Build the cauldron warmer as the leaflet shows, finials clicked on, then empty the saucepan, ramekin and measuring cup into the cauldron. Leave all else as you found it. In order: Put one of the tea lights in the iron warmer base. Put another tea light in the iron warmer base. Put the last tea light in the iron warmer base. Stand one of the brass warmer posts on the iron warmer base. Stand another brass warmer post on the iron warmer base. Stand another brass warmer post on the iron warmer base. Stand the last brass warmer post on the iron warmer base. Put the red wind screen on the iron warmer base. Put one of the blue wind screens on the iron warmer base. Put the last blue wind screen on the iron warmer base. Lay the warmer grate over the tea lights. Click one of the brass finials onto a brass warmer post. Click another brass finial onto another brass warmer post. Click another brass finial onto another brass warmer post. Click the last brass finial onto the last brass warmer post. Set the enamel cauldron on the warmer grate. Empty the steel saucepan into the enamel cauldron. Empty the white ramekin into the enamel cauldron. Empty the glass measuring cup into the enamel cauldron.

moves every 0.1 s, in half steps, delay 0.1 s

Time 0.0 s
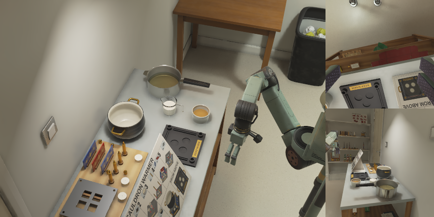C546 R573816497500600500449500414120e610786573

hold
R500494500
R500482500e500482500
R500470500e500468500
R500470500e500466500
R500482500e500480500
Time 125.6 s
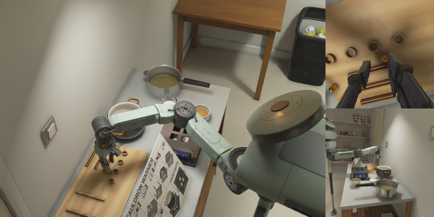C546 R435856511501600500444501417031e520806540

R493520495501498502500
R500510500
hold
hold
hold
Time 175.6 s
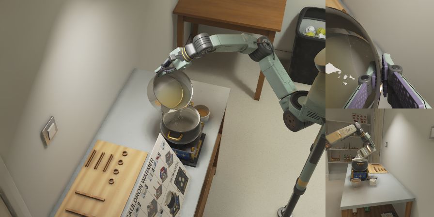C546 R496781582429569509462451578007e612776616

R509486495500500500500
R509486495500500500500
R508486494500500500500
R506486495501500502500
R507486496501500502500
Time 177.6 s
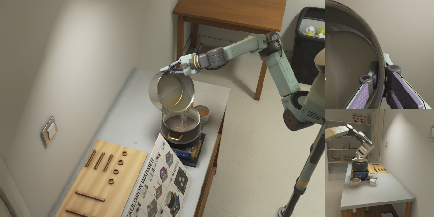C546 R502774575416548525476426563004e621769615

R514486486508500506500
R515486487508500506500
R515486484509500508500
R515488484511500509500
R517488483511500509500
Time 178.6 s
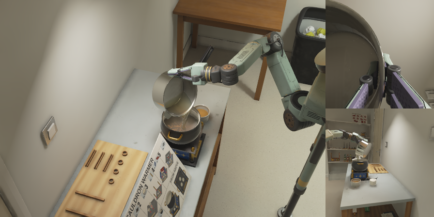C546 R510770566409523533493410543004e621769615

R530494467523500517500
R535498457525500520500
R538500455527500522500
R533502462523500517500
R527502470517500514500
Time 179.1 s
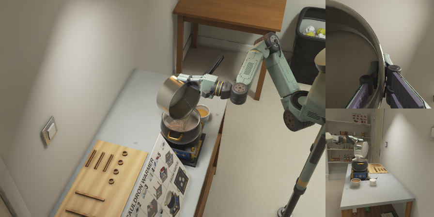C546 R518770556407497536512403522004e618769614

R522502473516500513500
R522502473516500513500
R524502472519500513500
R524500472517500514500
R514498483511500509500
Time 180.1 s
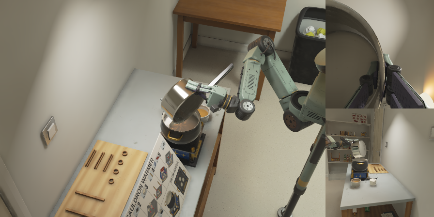C546 R526771547409476534527404504004e611771611

R500498500504500502500
hold
hold
R502496499501500502500
hold
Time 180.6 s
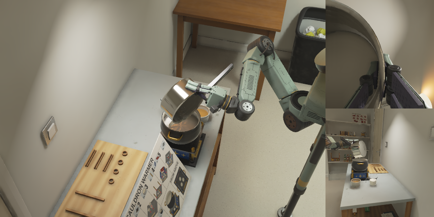C546 R526771547409475533527404502004e610772611

hold
hold
hold
hold
hold
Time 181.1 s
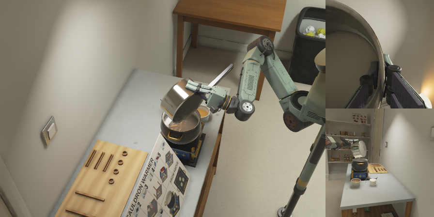C546 R526771547409475533528404502004e610772611

hold
hold
R500496500504500502500
hold
hold
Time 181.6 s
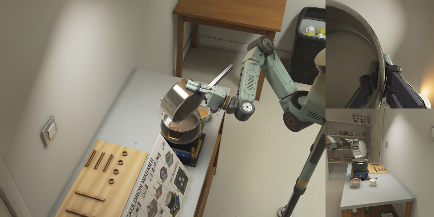C546 R526771547409474533528404501004e610772611

R501498502500500500500
hold
hold
hold
hold
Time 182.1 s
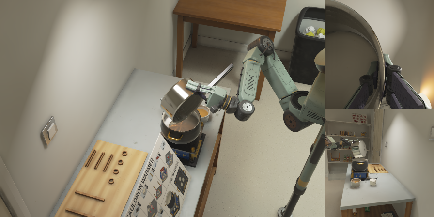C546 R526771547409474533528404502004e611772611

hold
hold
hold
hold
hold
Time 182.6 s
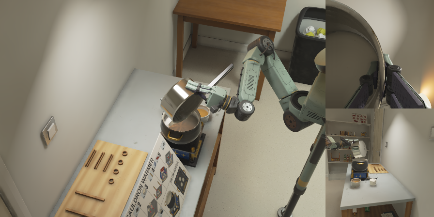C546 R526771547409474533528404502004e611772611

hold
hold
hold
hold
hold
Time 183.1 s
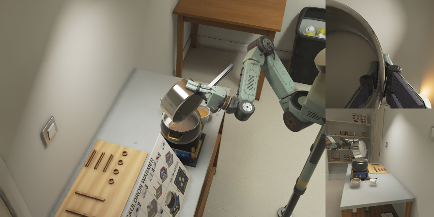C546 R526771547409474533528404502004e611772611

R500496500
R497494503499500498500
R494494508496500495500
R484492519491500492500
R476488531484500487500
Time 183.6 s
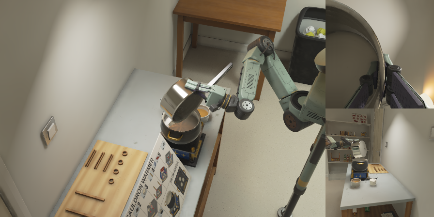C546 R525771548409478534525403504004e611772612

R468486540479500481500
R464486544476500478500
R461488546472500476500
R461490546471500478500
R464496547471500478500
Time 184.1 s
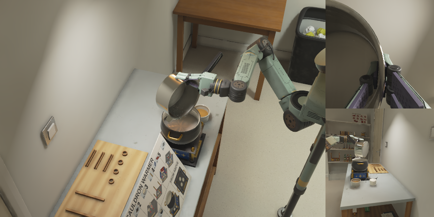C546 R515769559407504536506404527004e612778617

R465500545472500476500
R468504543472500476500
R471506543473502478500
R482508560474512482500
R496510582476520484500
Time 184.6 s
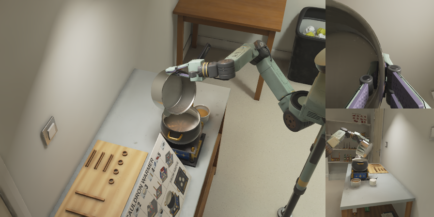C546 R506770571411533532486415551004e610784619

R509512597478526487500
R516512605480532488500
R517514601481532490500
R517514604479532491500
R518520598479532491500
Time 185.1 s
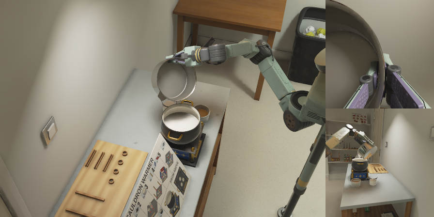C546 R508774598426550545493428569004e613786623

R518528595478532493500
R515540589478532495500
R515550582477532498500
R514562575477530498500
R513570571477530501500
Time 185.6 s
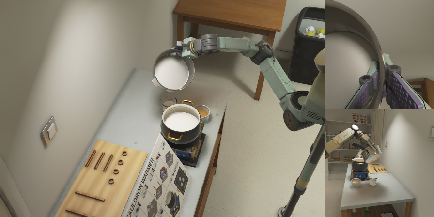C546 R511785622442562553513443581004e617790626

R511574569476530502500
R512576566474530504500
R512578566474530504500
R512578563475530505500
R512578566475530505500
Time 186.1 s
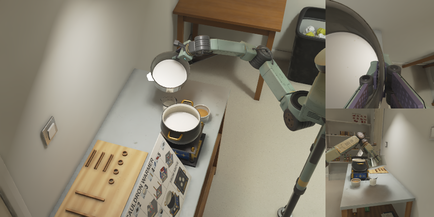C546 R514807641455571554538461584004e619801631

R512578566474530504500
R512576566474530504500
R512576563475530505500
R511576559477530507500
R510580555477530507500
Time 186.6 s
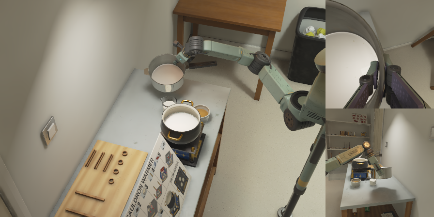C546 R516829658466581549562480576004e620813634

R508584546475530508500
R507588536477530509500
R505584522479528512500
R503580513482526513500
R501560504487520509500
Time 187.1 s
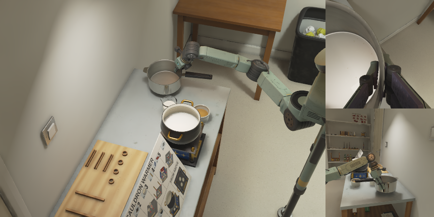C546 R518853669472587542582499558004e620826635

R502546499491514508500
R500528497494506505500
R502520499
R500508497
hold
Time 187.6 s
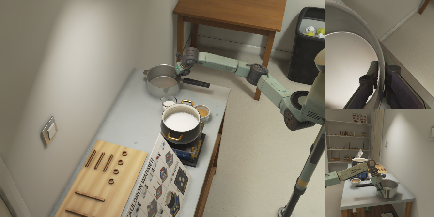C546 R518863669472588539587505550004e621833635

hold
R499504498500498500518
hold
hold
hold
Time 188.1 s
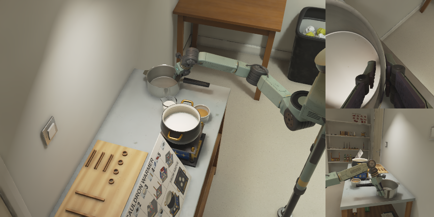C546 R517863669472588538586505550018e621833635

hold
hold
R500496500
R500486500
R500470500
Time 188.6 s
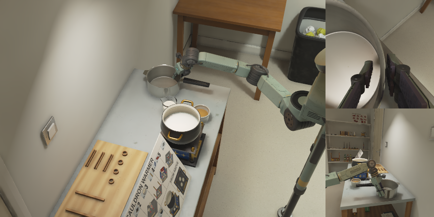C546 R518863669472588538586505550024e621833635

R502456499
R502446499
R500442500
R502442499
R503446495500498500500
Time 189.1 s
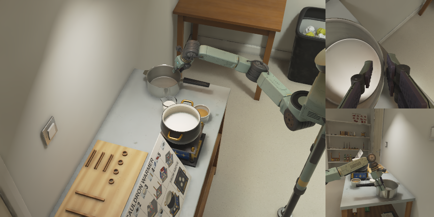C546 R518850669472588539586505550024e620827635

R505452485501492502500
R513466468503484503500
R520478452505478503500
R525482440508470506500
R527482430508466506500
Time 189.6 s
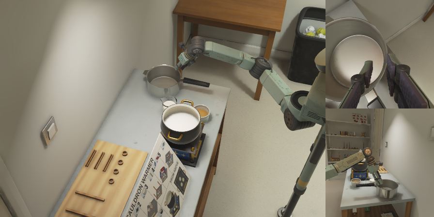C546 R521840661465586537579505561024e624823636

R529486429505464506500
R527488427505464506500
R529492429506464508500
R530496427506464508512
R530502427505464506500
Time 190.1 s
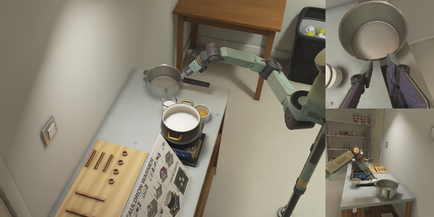C546 R529837642448580529555505584024e638829640

R527504427504462507524
R527508427505462509500
R529512429505464509523
R529518429504464507500
R529522429502462509518
